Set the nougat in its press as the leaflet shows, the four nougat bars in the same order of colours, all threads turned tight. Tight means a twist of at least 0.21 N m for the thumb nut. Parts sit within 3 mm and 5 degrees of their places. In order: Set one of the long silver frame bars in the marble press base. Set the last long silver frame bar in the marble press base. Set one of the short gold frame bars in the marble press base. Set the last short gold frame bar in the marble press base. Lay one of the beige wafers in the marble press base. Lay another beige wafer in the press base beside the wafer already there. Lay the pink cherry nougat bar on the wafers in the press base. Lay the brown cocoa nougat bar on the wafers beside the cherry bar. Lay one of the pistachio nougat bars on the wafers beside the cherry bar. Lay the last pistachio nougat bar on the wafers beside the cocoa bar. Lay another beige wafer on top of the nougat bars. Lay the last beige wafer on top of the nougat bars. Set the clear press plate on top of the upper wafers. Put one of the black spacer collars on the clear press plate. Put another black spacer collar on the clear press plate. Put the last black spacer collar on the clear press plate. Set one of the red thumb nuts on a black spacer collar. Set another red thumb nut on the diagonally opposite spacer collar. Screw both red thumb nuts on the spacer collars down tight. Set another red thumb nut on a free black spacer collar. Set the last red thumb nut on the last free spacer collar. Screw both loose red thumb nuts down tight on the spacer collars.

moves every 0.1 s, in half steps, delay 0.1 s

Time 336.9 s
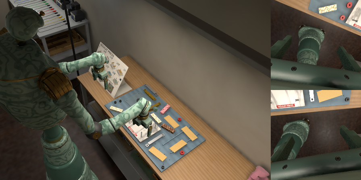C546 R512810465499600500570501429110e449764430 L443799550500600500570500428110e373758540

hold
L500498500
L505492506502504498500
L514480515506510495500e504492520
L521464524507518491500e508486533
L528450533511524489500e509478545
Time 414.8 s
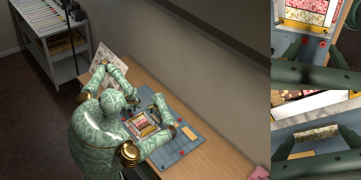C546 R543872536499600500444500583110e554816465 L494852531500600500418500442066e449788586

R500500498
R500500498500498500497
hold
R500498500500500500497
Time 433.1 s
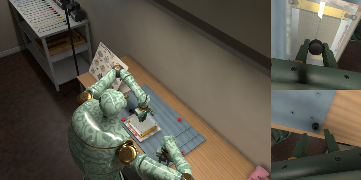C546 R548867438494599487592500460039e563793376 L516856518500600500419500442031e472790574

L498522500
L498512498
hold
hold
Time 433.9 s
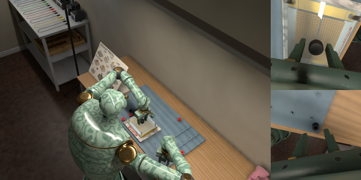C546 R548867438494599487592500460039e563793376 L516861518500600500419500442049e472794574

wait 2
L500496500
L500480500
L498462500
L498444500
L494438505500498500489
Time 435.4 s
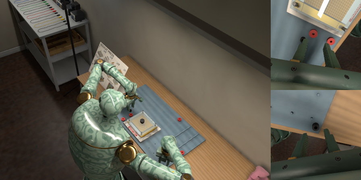C546 R549867438494599487592500460039e563793376 L493854545501600499435500424038e440789589

L414538596502474502500
L416538596502476502500
L418538594502476500500
L423538589500478502500
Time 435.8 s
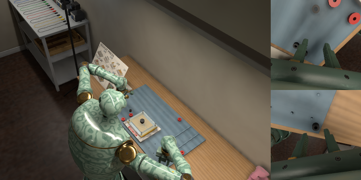C546 R548867438494599487592500460039e563793376 L475862565500600499450500414038e411796590

L441530567500484502500
L463518544502488502500
L480510522
hold
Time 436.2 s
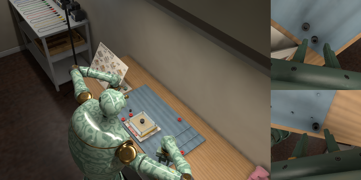C546 R548867438494599487592500460039e563793376 L464867577500600500460500409038e393801585

hold
hold
R500524500 L500512500
R500546500 L500524500
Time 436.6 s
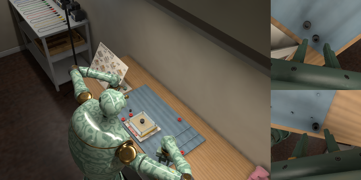C546 R549867439494599487592500460039e563793376 L464867577500600500460500408038e393801585

R500548500500502502500 L500536500
R500534500500500502476 L500540500
R500518500500500500500 L500534500e506498503
R500506500 L500522500
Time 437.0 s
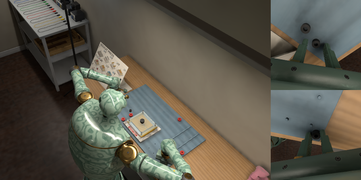C546 R549876439493599487592501460019e564797379 L464875577499600500460500408038e394803586

L500510500
hold
R500504498500500500495
L500502500500500500477
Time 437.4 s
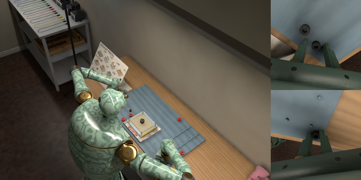C546 R549876439494599487592500460019e565796379 L464877577500600500460500409038e395802586

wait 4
L500502498500500500495
hold
hold
L500488496
L503470490
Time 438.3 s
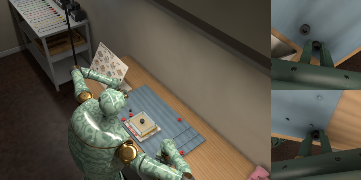C546 R549876439494599487592500460019e565796379 L464877577500600500460500409019e395802586

L518452466
L533444438
L547442414500500500500
L551446400
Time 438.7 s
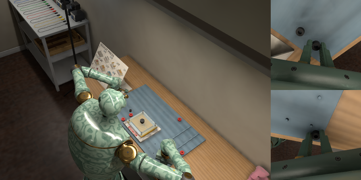C546 R549876439494599487592500460019e565796379 L467869571500600500460500409019e398800587

L555452393
L556456391
L558462389
L558468387
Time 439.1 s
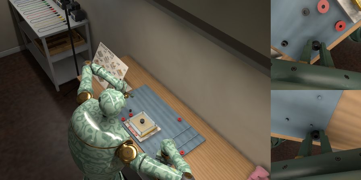C546 R549876439494599487592500460019e565796379 L477859552500600501460501408019e421793591

L554480391
L550490402
L535504434
L520514464
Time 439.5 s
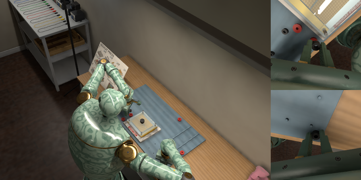C546 R549876439494599487592500460019e565796379 L489854530499600501460501409019e449785585

L508514485
hold
hold
hold
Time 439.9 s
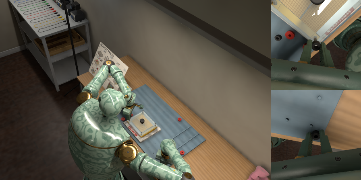C546 R549876439494599487592500460019e564796379 L493856523500600500460500408019e456786583

L500500500
hold
L500504500
L500510502
L500516502
L500520500
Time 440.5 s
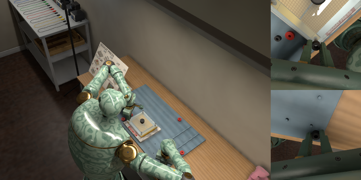C546 R549876439494599487592500460019e565796379 L493857523500600500460500409019e455787583

L500522498
L498522498500500500510
L500514500
L500504500
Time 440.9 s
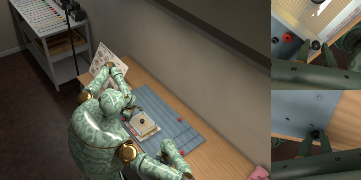C546 R549876439494599487592500460019e565796379 L493862523500600500460500408028e456790584

hold
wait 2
R498488502 L500478500
R495470509 L500454500500500500509
R478452535500494500500 L498438504
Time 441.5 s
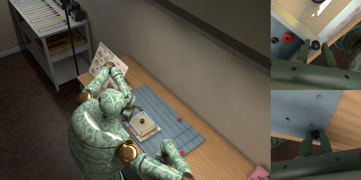C546 R549875439494599487592500460019e564796379 L493861523500600500460500408029e456790584

R461442565500490500500 L494442515500502500500
R447442588500488500500 L483466550500506500500
R441448601500488500500 L473496587500510500500
R435454608502486502500 L462520615500514500500
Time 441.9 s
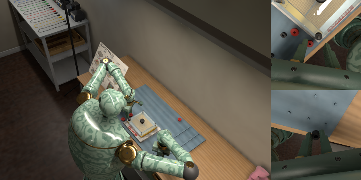C546 R542864450495599486594500465019e570788394 L491850527500600500458500409038e449783585

R434458610502486502500 L458534627500516500500
R432462610502486502500 L456542630502518502500
R434468610500486500500 L458546631502518502500
R435480606500486500500e468486628 L460548629502516500500
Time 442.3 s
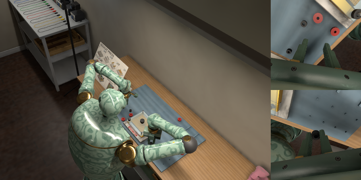C546 R528855473496599486597500475019e570778425 L483856553500600499448499415038e422793591

R440490597502486502500 L461548621502514500500
R457504569502490502500 L468538596502512500500
R478514537 L479524563502508500500
R493514513502498502500 L491512529502504500500
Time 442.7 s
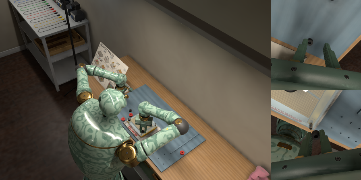C546 R516853492498599485599500484019e562776448 L475865577500600499439499421038e404800589

hold
hold
L500498500502500500500
R498500500 L500502500
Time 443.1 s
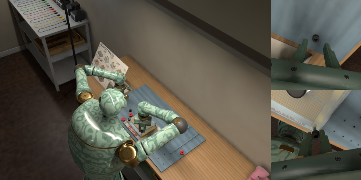C546 R515855494497599486599501485019e562778450 L474867581500600499438500422038e402801588

R498506500 L502512498
R500510500 L502526498
R500516500 L502538500
R500522500 L500542500
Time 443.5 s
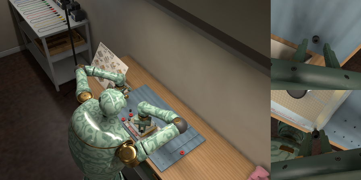C546 R515856494497599486599501485019e562778451 L474870581500600500438500422038e403802589

R500526500 L500534500
R500520500 L500522498
R500512498 L500510498
hold
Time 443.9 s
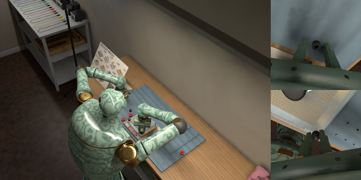C546 R514861494497599486599501485018e562781452 L474877581500600500438500422038e404804589

hold
R500500500500500500511 L500502500500500500477
hold
L500502500
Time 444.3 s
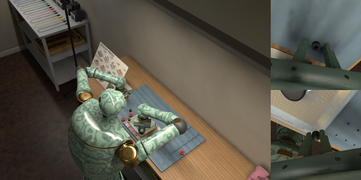C546 R515861494497599486599501485029e563782452 L474877581500600500437500422030e404804589

hold
hold
L500502500500500500495
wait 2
R500480500 L504484496
